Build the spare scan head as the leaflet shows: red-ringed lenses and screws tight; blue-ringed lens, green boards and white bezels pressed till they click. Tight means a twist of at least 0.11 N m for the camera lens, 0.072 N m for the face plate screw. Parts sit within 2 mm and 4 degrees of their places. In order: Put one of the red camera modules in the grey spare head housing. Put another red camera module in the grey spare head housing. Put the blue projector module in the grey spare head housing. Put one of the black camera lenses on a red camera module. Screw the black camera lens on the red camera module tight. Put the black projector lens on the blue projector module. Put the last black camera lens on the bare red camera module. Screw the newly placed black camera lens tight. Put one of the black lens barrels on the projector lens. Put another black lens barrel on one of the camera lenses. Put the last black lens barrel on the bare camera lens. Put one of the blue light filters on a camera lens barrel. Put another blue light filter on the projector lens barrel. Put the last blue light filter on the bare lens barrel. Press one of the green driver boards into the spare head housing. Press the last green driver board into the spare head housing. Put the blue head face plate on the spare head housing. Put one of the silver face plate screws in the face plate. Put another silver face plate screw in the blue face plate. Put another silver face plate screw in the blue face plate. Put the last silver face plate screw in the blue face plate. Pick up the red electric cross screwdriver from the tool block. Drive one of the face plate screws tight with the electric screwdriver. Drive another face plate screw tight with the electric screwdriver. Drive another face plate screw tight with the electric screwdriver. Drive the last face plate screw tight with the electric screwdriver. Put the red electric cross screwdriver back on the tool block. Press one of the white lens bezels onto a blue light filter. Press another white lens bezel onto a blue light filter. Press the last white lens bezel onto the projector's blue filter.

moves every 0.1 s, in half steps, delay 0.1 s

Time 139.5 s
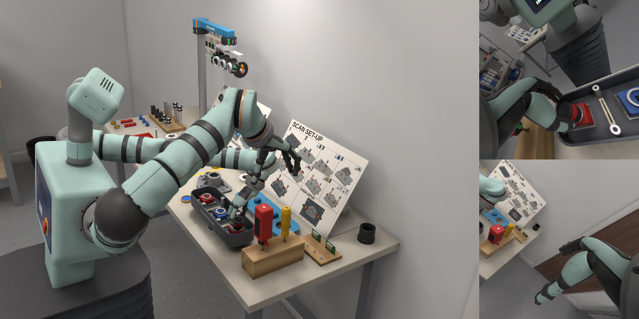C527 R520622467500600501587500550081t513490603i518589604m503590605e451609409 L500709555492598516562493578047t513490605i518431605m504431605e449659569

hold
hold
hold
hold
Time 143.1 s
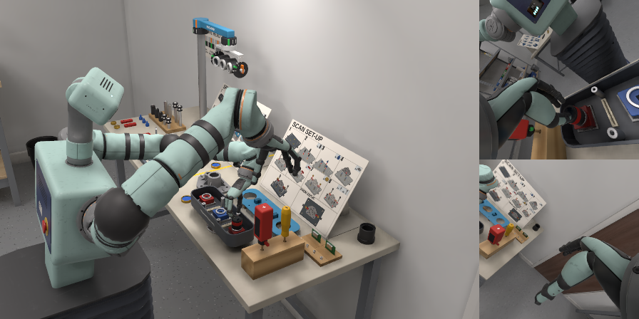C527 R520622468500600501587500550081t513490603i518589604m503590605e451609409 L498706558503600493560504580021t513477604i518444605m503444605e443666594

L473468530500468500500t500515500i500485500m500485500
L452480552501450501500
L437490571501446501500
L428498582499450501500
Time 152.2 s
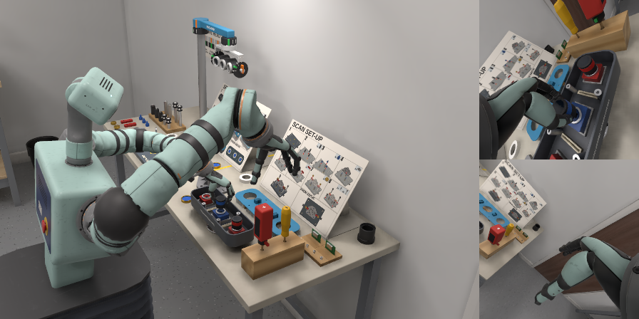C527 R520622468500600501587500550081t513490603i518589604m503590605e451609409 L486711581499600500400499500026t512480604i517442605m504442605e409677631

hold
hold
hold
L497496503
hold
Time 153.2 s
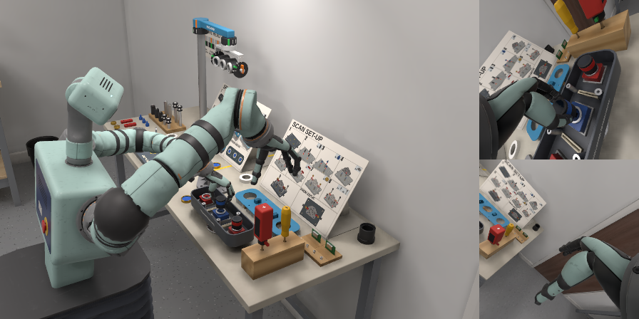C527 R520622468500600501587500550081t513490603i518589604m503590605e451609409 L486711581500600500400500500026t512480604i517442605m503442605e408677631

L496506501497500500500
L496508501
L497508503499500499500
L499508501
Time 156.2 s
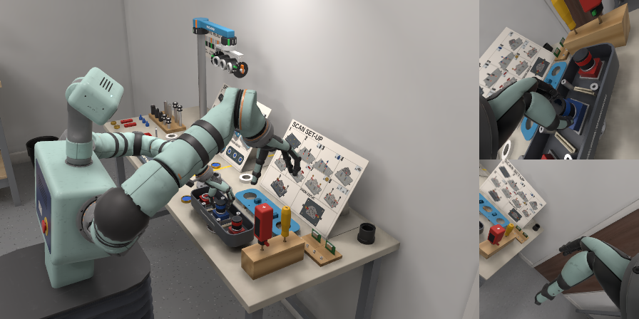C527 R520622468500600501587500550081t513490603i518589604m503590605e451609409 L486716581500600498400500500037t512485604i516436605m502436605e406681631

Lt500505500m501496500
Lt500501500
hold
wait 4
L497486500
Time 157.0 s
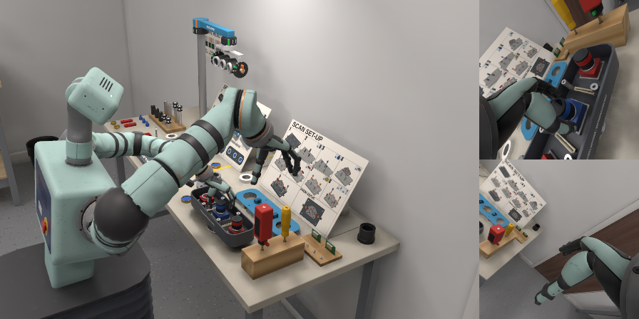C527 R520622468500600501587500550081t513490603i518589604m503590605e451609409 L486716581501600498400501500055t513495604i517427605m503427605e406681631

L497470500
L497452500
L497434500
L497442500
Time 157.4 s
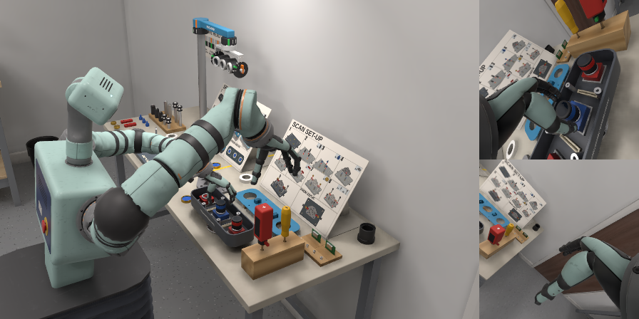C527 R520622468500600501587500550081t513490603i518589604m503590605e451609409 L486710581501600498400501500055t513495604i517427605m503427605e407677632

L497460500
L497478500
L499490501
hold
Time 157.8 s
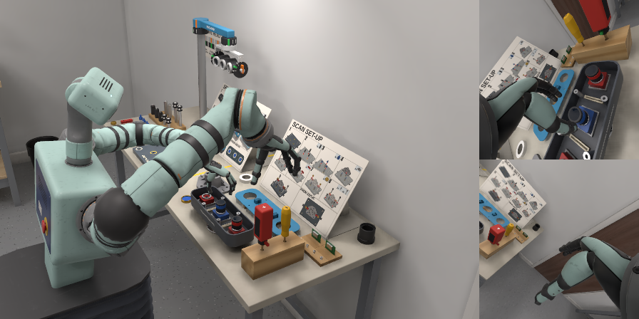C527 R520622468500600501587500550081t513490603i518589604m503590605e451609409 L486701581501600498400501500055t513495604i517427605m503427605e409671633

hold
hold
B500502500
B502507500
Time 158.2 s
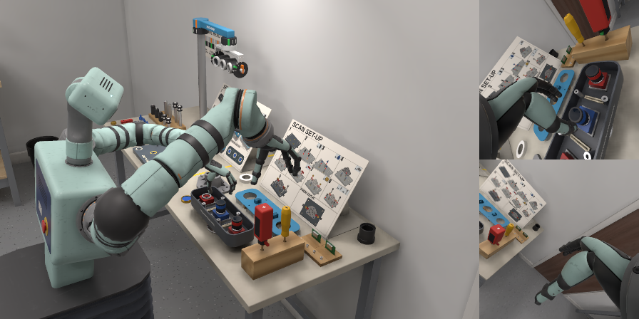C527 R520622468500600501587500550081t513490603i518589604m503590605e451609409 L486701581501600498400501500055t513495604i517427605m503427605e409671633

B503514499
B505521499
B506527499
B507533498
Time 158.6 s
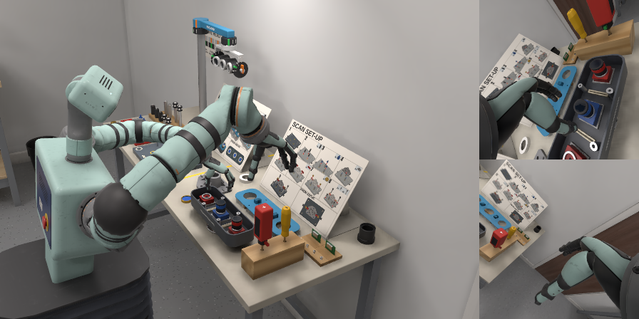C527 R518622474500600501587500550081t513490603i518589604m503590605e449609415 L484701588500600498400500500055t513495604i517427605m503427605e407671638

B509539498
B511544498
B511549498
B512553498
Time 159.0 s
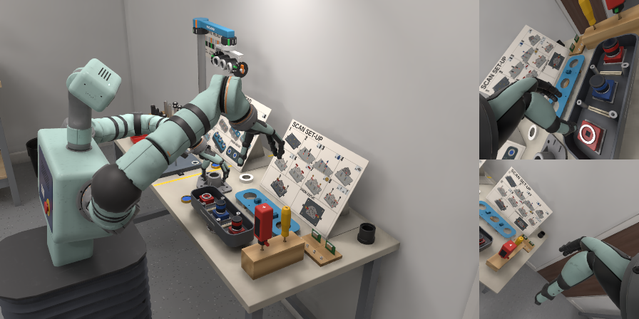C527 R512622491500600501587500549081t513490603i518589604m503590605e444609431 L479701605500600498400500501055t513495604i517427605m503427605e403671655

B513557498
B514561497
B515564497
B515566497
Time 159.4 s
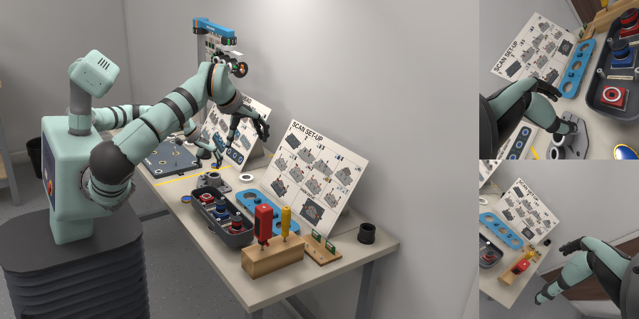C527 R504622516500600501588500548081t513490603i518589604m503590605e435609456 L472701630500600498400501501055t513495604i517427605m503427605e396671680

B515567497
B516569497
B516569497
B516569497
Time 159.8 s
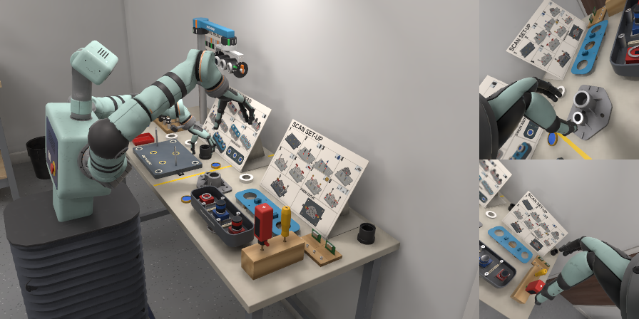C527 R495622545500600501588500547081t513490603i518589604m503590605e426609485 L464701659500600498400501502055t513495604i517427605m503427605e389671709

B516568497
B515566497
B515564497
B514561497
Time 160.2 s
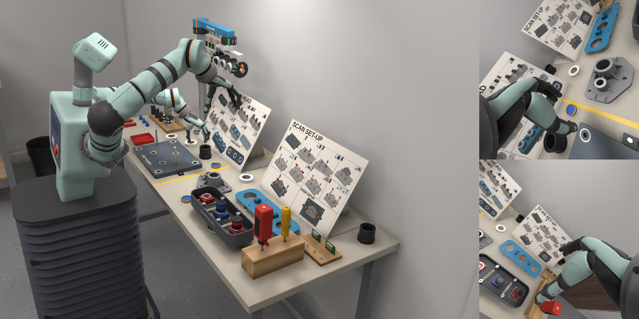C527 R487622574500600501588500547081t513490603i518589604m503590605e417609514 L457701688500600498400501503055t513495604i517427605m503427605e382671739

B513557498
B512554498
B511549498
B510544498
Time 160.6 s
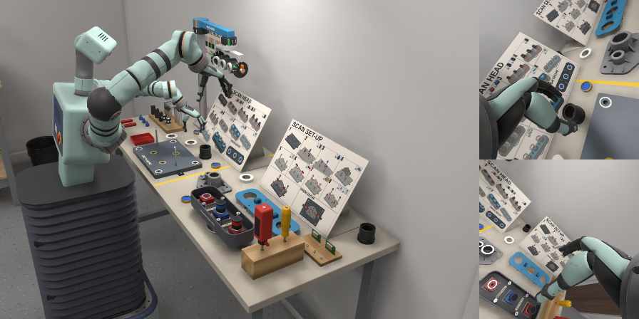C527 R479622598500600501589500546081t513490603i518589604m503590605e409609539 L450701713500600498400501504055t513495604i517427605m503427605e376671764

B509539498
L499496496 B508534498
B507527499
B505521499
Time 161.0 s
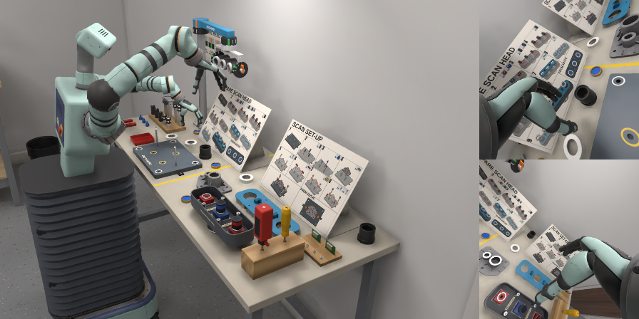C527 R475622614500600501589500545081t513490603i518589604m503590605e404609557 L446701729501600497400501505055t513495604i517427605m503427605e372671782

B503515499
B501508500
hold
hold
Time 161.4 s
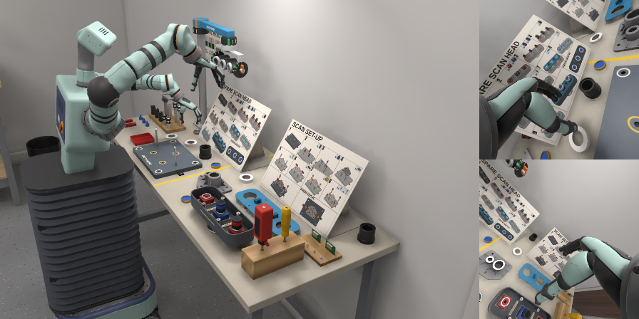C527 R473622619500600501589500545081t513490603i518589604m503590605e402609564 L445701734501600497400501505055t513495604i517427605m503427605e371671789

hold
hold
hold
hold
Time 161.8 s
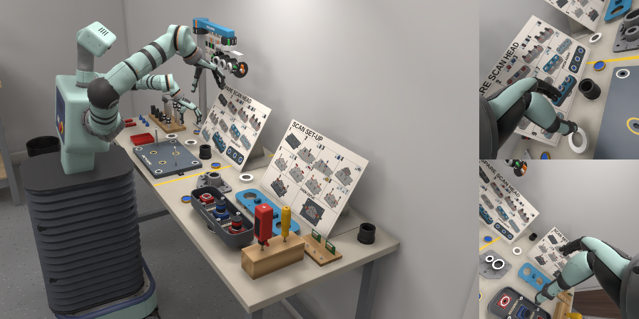C527 R474622618500600501589500545081t513490603i518589604m503590605e402609564 L445701733500600498400500505055t513495604i517427605m503427605e371671789

hold
hold
hold
hold
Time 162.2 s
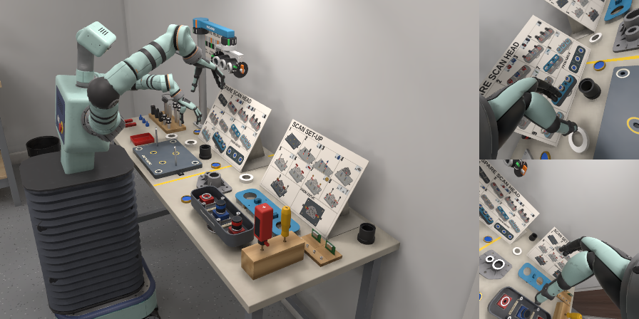C527 R474622618500600501589500545081t513490603i518589604m503590605e402609564 L445701733500600498400501505055t513495604i517427605m503427605e371671789

L501474504t500497500i500501500m500501500
L508454515t500492500i500505500m500503500
L522460545506496497500t500497500i500502500m500501500
L532476576510492493500t500501500i501500500
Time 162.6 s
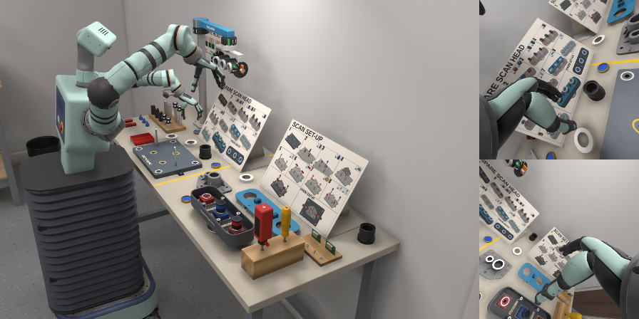C527 R474622618500600501589500545081t513490603i518589604m503590605e402609564 L447695736501600498400501504049t513490605i517430605m503429605e371668789

L524486597512492492500
L511494607510492493500
L504498608509492495500
L504500608509494495500
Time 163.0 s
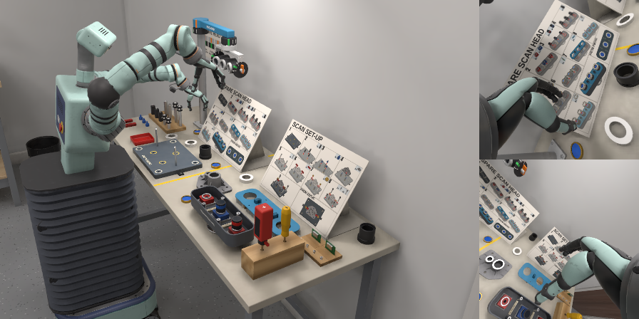C527 R474622618500600501589500545081t513490603i518589604m503590605e402609564 L452693758505600506400505498051t513492605i518429605m503429605e365666793

L514504604509494495500
L527512600509494495500
L544522590509494495500
L559532579509494495500
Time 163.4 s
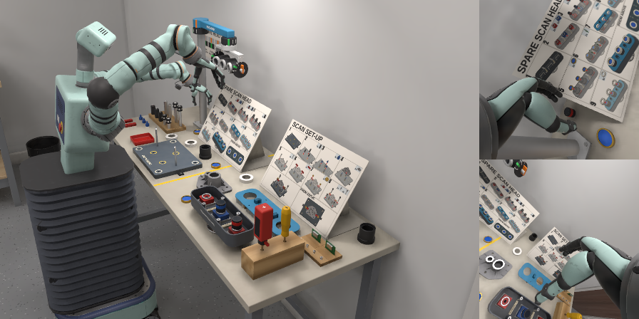C527 R473622619500600501589500545081t513490603i518589604m503590605e402609564 L457695782508599512401508494052t513493604i518428605m503429605e360667795

L569538570509494495500
L572542558507494496500
L569542546
L559542532504498496500
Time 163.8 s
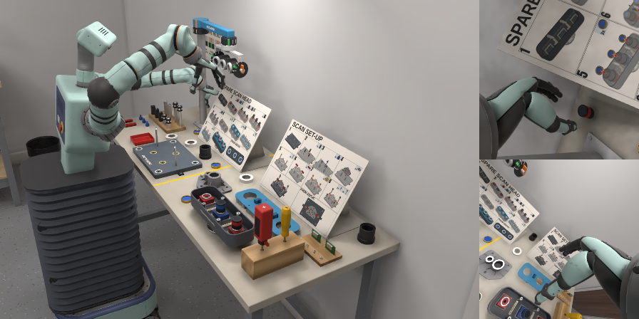C527 R474622619500600501589500545081t513490603i518589604m503590605e402609564 L472705797509598517401510491052t513493604i518428605m503428605e370671789

L533540516
L511532503503500497500
L501518499
hold
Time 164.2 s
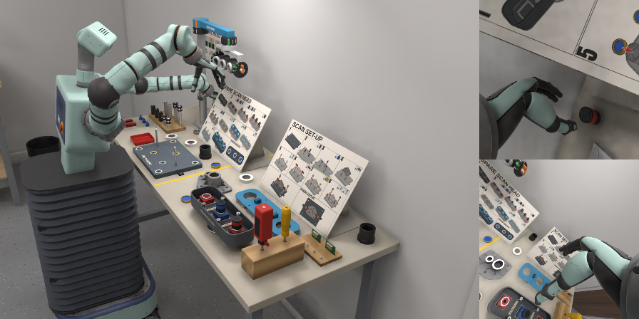C527 R474622618500600501589500545081t513490603i518589604m503590605e402609564 L479713801510598518401511491052t513493604i518428605m503428605e378674783

hold
hold
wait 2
L497496497
hold
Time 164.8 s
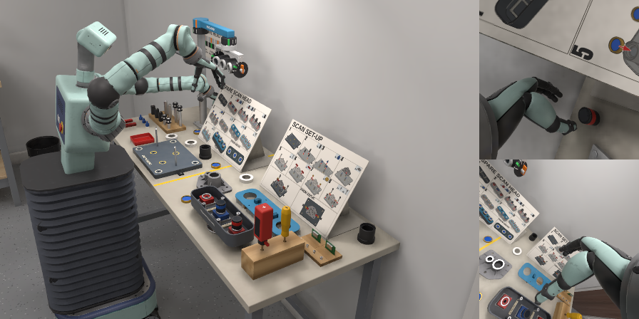C527 R474622618500600501589500545081t513490603i518589604m503590605e402609563 L479714801510598519401512491052t513493604i518428605m503428605e378674782

hold
L497514500
L496536501
L497550503
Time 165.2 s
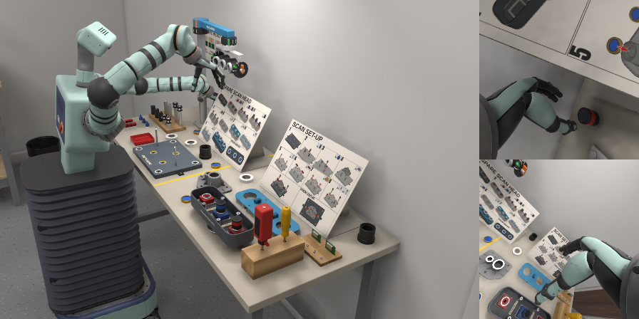C527 R474622618500600501589500545081t513490603i518589604m503590605e402609563 L479715800510598519401512491052t513493604i518428605m503429605e378675782

L497556503
L496548501
L496534498
L497522500
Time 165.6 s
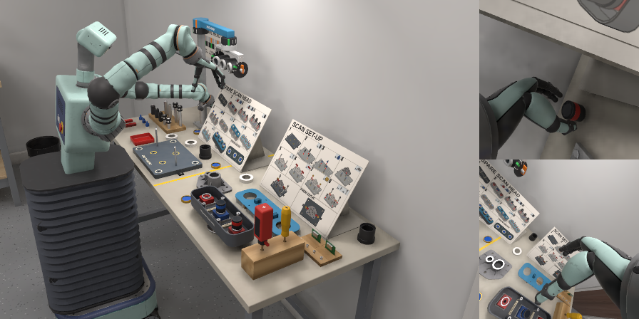C527 R474622619500600501589500545081t513490603i518589604m503590605e402609564 L479727801510598519401512491052t513493604i518428605m503428605e379680779

L497514500500500500500
hold
hold
hold
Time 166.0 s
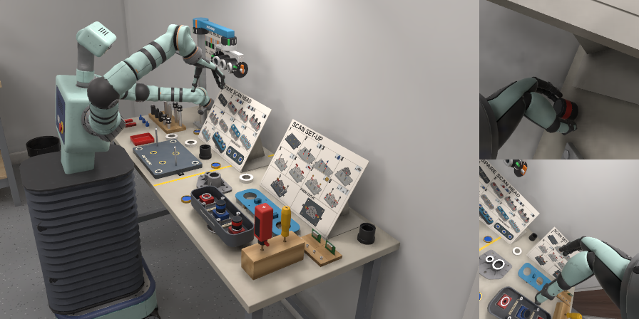C527 R474622618500600501589500545081t513490603i518589604m503590605e402609563 L479731801510598519401512491052t513493604i518428605m503428605e380681778

Lt500495500i500505500m500505500
hold
Lt500495500i500505500m500505500
Lt500496500i500505500m500505500
Lt500496500i500505500m500505500
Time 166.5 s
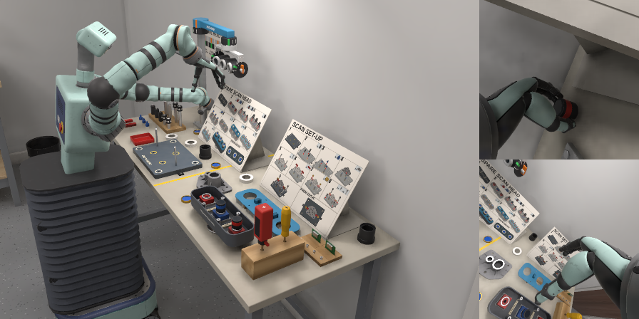C527 R474622618500600501589500545081t513490603i518589604m503590605e402609563 L479731801510598519401512491043t513489605i518433605m503433605e380681778

Lt500496500i500505500m500505500
Lt500496500i500505500m500505500
Lt500496500i500505500m500505500
Lt500496500i500505500m500505500
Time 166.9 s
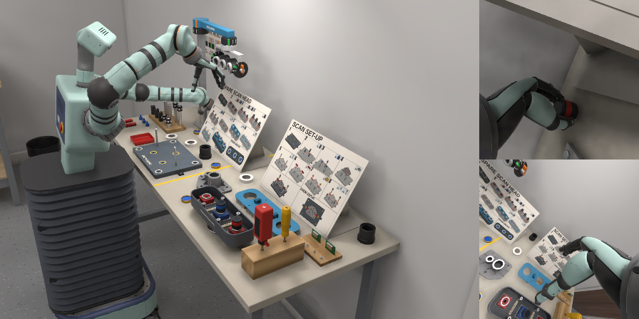C527 R474622618500600501589500545081t513490603i518589604m503590605e402609564 L479731801510598519401512491033t513484605i518439605m503439605e380681778

Lt500501500i500501500m500505500
Lt500499500i500502500m500501500
Lt500492499i499505499m500501499
Lt501484497i499509498m500503499
Lt501485497
Lt501485497i500510498m500505499
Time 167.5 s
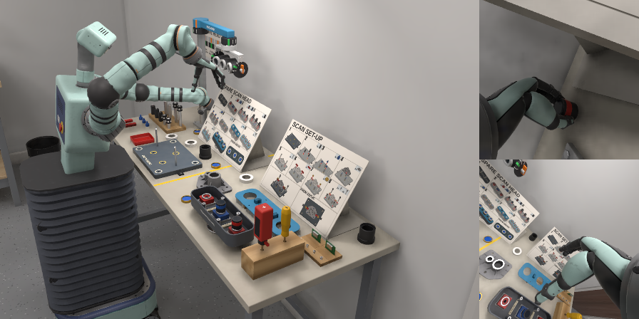C527 R474622618500600501589500545081t513490603i518589604m503590605e402609564 L479731801510598519401512491028t513483605i518442606m503442605e380681778

Li500510497
Lm501506498
Li499511497
Lt501484496
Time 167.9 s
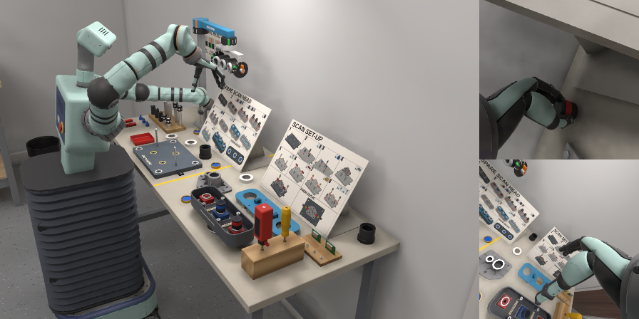C527 R474622618500600501589500545081t513490603i518589604m503590605e402609564 L479731801510598519401512491027t513482605i518442605m503443605e380681778

hold
L497486500
L497466500t502483496
L492444497
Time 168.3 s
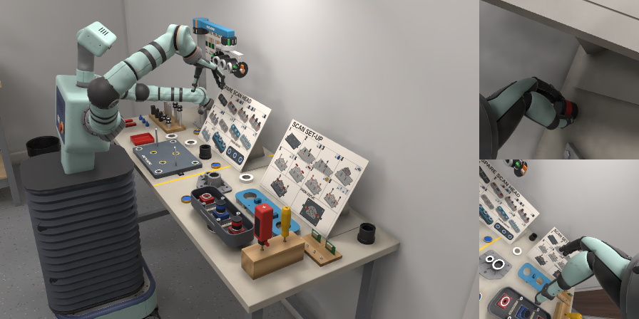C527 R474622618500600501589500545081t513490603i518589604m503590605e402609564 L479730801510598519401512491027t513482605i518442605m504443605e380681778

L482422492i499511497
L464418484t501481495i499513497m500506498
L443430473
L429444467e439480545
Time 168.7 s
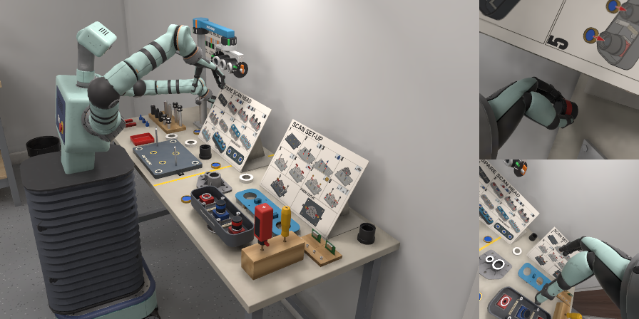C527 R474622618500600501589500545081t513490603i518589604m503590605e402609563 L475716799510598519401512491027t513482605i518442605m504443605e374677785

L425448466
L424450464
L424448464
L429450467
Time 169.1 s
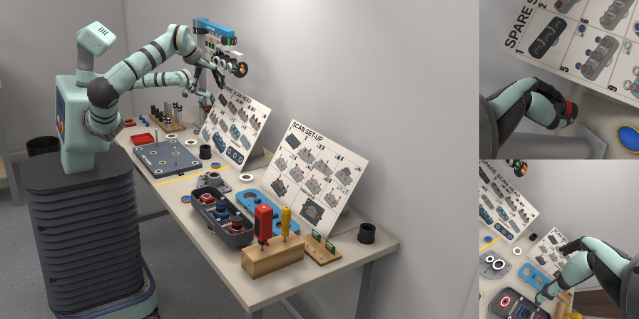C527 R474622619500600501589500545081t513490603i518589604m503590605e402609563 L460704791511597519401513491027t513482605i518442606m503443605e359672794

L436456469
L447466475
L461476481
L476484489
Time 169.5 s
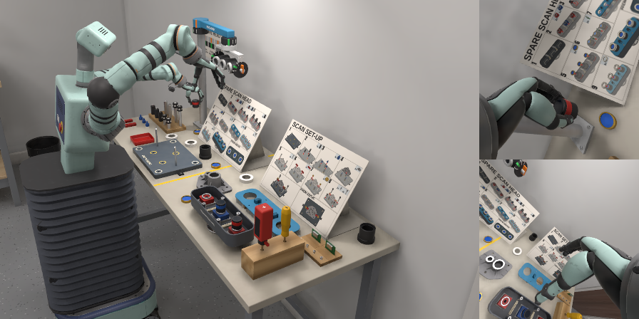C527 R474622619500600501589500545081t513490603i518589604m503590605e402609563 L446695784511598519401513491027t513482605i518442606m503443605e349667798

L487490495
hold
hold
hold
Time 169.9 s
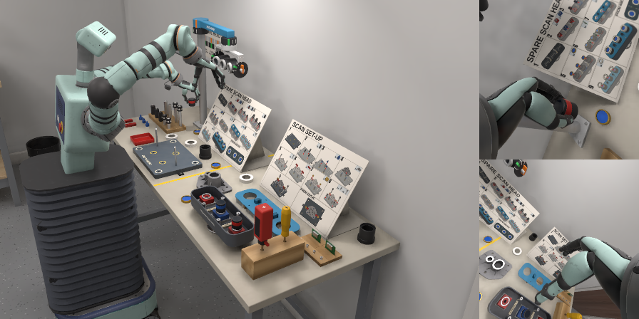C527 R474622619500600501589500545081t513490603i518589604m503590605e402609564 L443693783510598519401512491027t513482605i518442606m503443605e347665799

B500498500
B499493500
B497485501
B495477502
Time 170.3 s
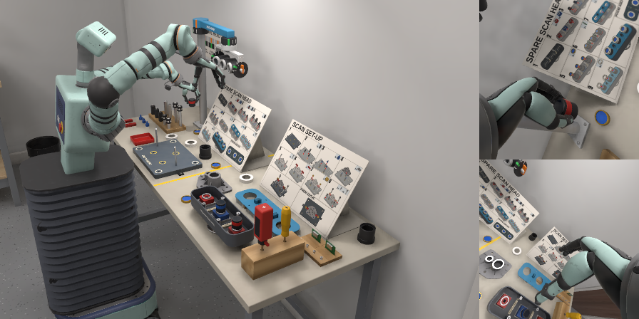C527 R474622618500600500589500545081t513490603i518589604m503590605e403609562 L443694782510598518401512491027t513482605i518442606m503443605e347665798

L500494489 B494470502
B493463502
B492457502
B491451502
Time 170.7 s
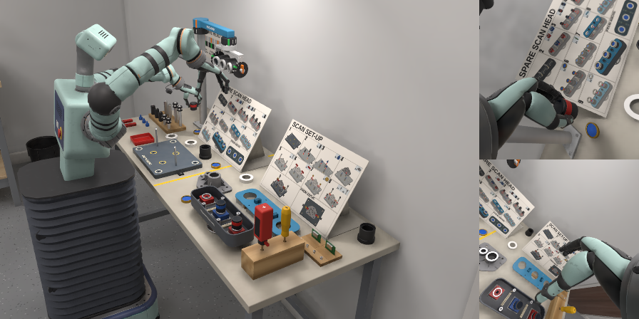C527 R478622603500600501589500546081t513490603i518589604m503590605e407609550 L447694767510598519401512490027t513482605i518442606m503443605e350665785

B490446503
B489441503
B488437503
B487435503
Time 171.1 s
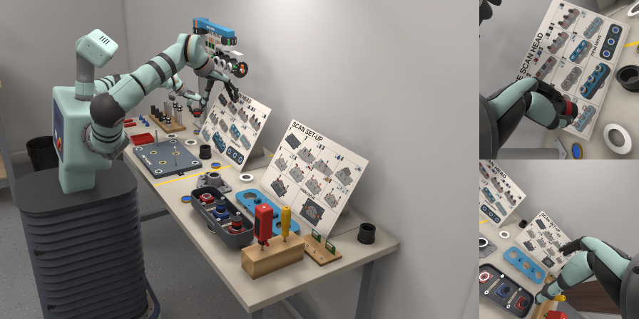C527 R486622581500600501588500547081t513490603i518589604m503590605e415609527 L453694744510598519401512489027t513482605i518442606m503443605e356665762

B487434504
B487432504
B487432504
B488434503
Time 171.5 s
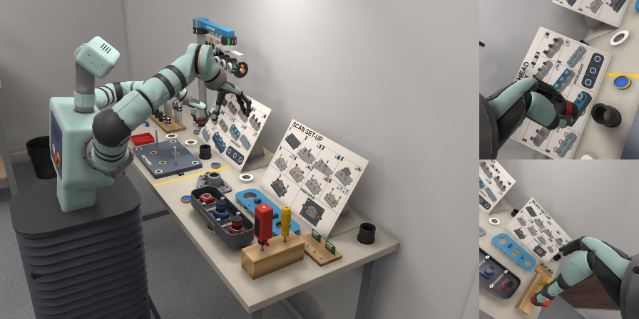C527 R496622552500600501588500548081t513490603i518589604m503590605e425609499 L461694716509598519401512488027t513482605i518442606m503443605e364665733

B488435503
B488438504
B489442503
B490446503
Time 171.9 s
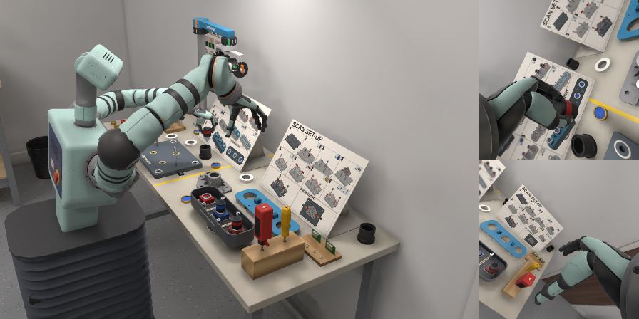C527 R506622526500600501587500549081t513490603i518589604m503590605e435609472 L469693689509598519402512487027t513482605i518442606m503443605e371665705

B491451503
B492458502
B493464502
B494471502
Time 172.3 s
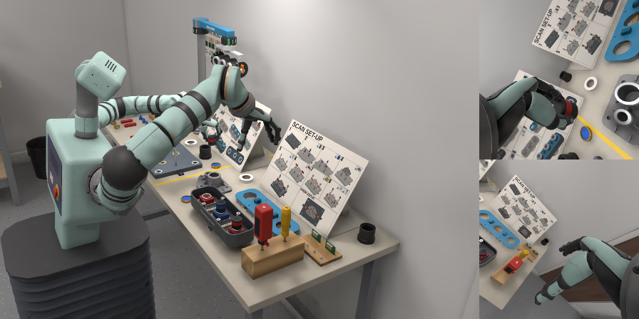C527 R513622506500600501587500549081t513490603i518589604m503590605e443609451 L475693669509598519402512486027t513482605i518442606m503443605e377665684

B495478501
B497486500
B499494500
hold
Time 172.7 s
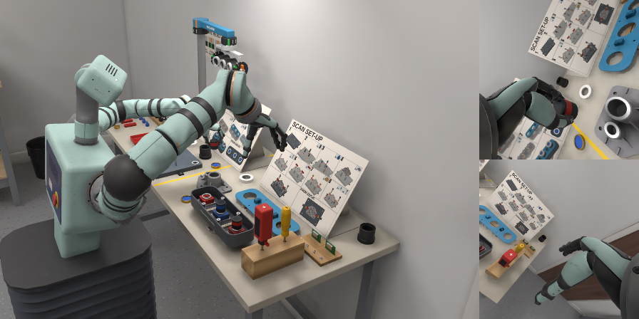C527 R515622498500600501587500550081t513490603i518589604m503590605e446609441 L477693661509598519402512486027t513482605i518442606m503443605e380665674

hold
hold
hold
L499494496
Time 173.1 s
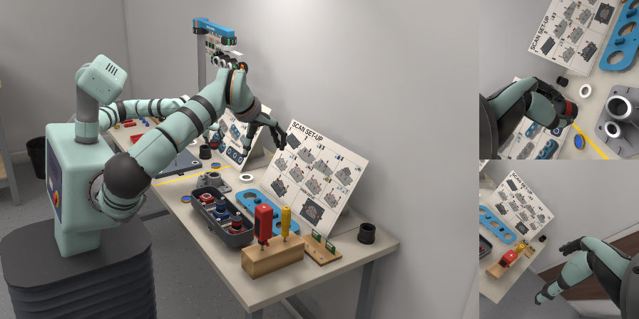C527 R515622500500600501587500550081t513490603i518589604m503590605e447609441 L477694662509598519402512486027t513482605i518442606m503443605e380665673

hold
hold
hold
L495498480500494500500
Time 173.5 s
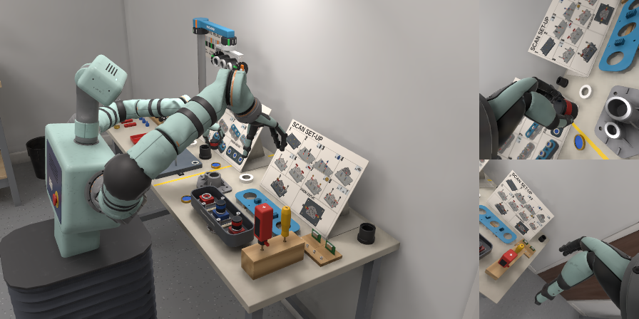C527 R515622499500600501587500550081t513490603i518589604m503590605e447609441 L477693662509598519402512486027t513482605i518442606m503443605e380665673

L492498453500486500500
L492500426500484500500
L493504403500484500500
L490508395500484500500
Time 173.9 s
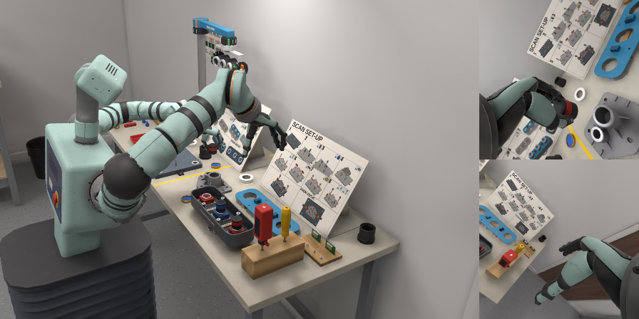C527 R515622499500600501587500550081t513490603i518589604m503590605e447609441 L476694650507598520404512476027t513482605i518442606m503443605e384666673

L489510396500484500500
L489510396500484500500
L489508396499484501500
L489508396499484501500
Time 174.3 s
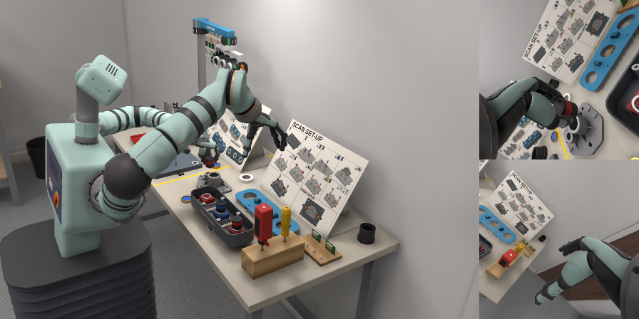C527 R515622499500600501587500550081t513490603i518589604m503590605e447609441 L474697626505598521407512465027t513482605i518442606m503443605e400667667

L489512402500484500500
L490532427500484500500
L494550454500486500500
L495548477497492500500
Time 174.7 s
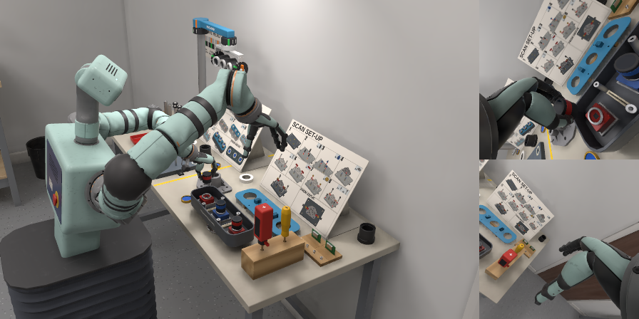C527 R515622499500600501587500550081t513490603i518589604m503590605e447609441 L473703608502598522412512454026t513482605i518442606m503443605e418665656

L496536496
L496518501
L496502501500500500500
L497496500
